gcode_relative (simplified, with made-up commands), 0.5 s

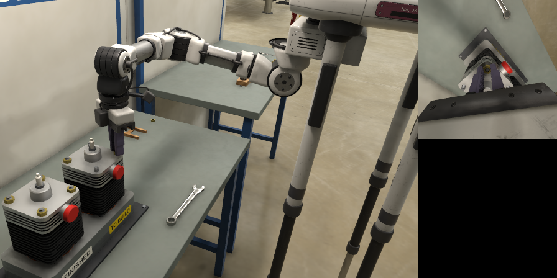R 564 453 227, 0 0 -100, -87 49 0, 16. Base. Camera 100 1104 695, 28 -83 -48, -93 -36 8

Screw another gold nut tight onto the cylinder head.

G91 G1 X0.1 Y0.0 Z1.0 A-0.5 B0.2 C-61.9 S0.0
